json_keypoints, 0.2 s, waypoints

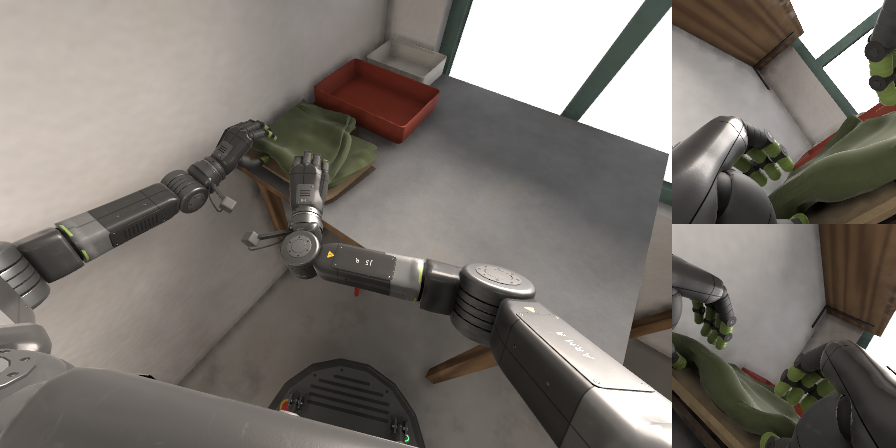R 530 187 68, 80 16 -57, 56 11 82, 35, tips 15 22 124, 21 72 125, 4 72 125, -12 72 122, -28 75 109. L 602 304 67, 74 -36 -58, -52 25 -82, 40, tips 14 -17 123, 21 -73 125, 4 -73 125, -13 -73 122, -28 -75 109. Base. Head 12 52. Camera 104 19 545, 54 13 -83, 21 -98 -1
{"right": {"points": [433.4, 167.8, 136.4, 514.4, 183.9, 45.0, 545.4, 189.9, 90.2], "thumb": [14.7, 21.7, 124.1], "index": [21.1, 71.9, 125.1], "middle": [3.8, 71.8, 125.1], "ring": [-12.5, 72.4, 121.9], "little": [-27.6, 74.5, 109.4]}, "left": {"points": [513.5, 347.0, 136.1, 586.2, 311.4, 42.5, 617.3, 296.3, 91.7], "thumb": [14.3, -17.4, 123.5], "index": [21.2, -72.6, 125.1], "middle": [3.7, -72.5, 125.3], "ring": [-12.6, -73.1, 121.7], "little": [-27.6, -75.2, 109.1]}, "base": [0.0, 0.0, 0.000], "head": [0.209, 0.908]}

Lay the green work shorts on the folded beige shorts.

{"right": {"points": [419.5, 174.4, 140.5, 498.4, 191.8, 46.4, 533.7, 198.2, 98.3], "thumb": [14.9, 17.9, 124.1], "index": [21.1, 75.7, 125.2], "middle": [3.8, 76.8, 125.1], "ring": [-12.5, 76.1, 121.8], "little": [-27.6, 78.2, 109.4]}, "left": {"points": [500.2, 353.1, 140.7, 570.1, 318.8, 42.9, 606.5, 301.3, 100.2], "thumb": [14.9, -11.7, 123.6], "index": [21.1, -76.8, 125.2], "middle": [3.7, -76.8, 125.3], "ring": [-12.6, -76.4, 121.7], "little": [-27.5, -79.3, 109.1]}, "base": [-0.1, -0.2, 0.001], "head": [0.205, 0.907]}
